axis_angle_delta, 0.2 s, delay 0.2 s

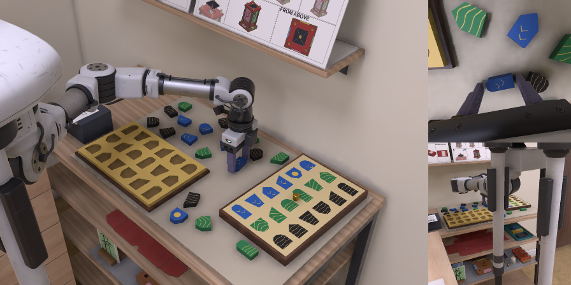R 766 -207 828, 0 0 -100, 100 -5 0, 64. Base. Camera -192 -720 1722, 68 42 -61, 53 -85 1

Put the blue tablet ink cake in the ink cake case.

position: 0.1 0.1 0.4; gripper: 4.5
base: 0.0 0.0 0.0
